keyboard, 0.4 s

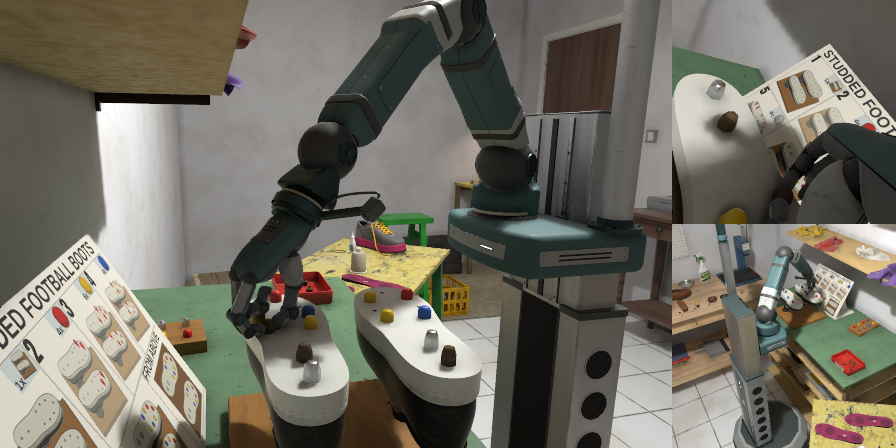R -78 233 528, 0 100 0, -69 0 -72, 3, tips 18 33 106, 18 60 108, 6 43 70. Base. Camera 409, 0 19 98, 100 -1 0

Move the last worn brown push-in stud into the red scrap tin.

> r14 x3 index 0 -1 -1 middle 0 0 -3
